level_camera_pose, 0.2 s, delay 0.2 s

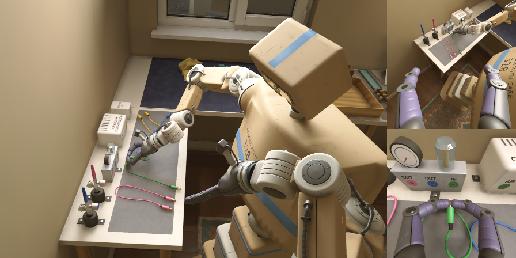R -220 913 926, -79 62 0, 1 1 100, 1, tips 0 -11 129, 0 6 129. L 74 556 502, -41 71 57, 69 -18 71, 126, tips 0 75 146, 0 -74 147. Base. Camera 945, 4 63 78, 100 -6 0
R445728481421562500501501600001t500500500i500500500 L519639375459571557569482571126t500500500i500500500 B500500500

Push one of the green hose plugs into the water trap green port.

R452722481421562500501501600015t500491500i500511500
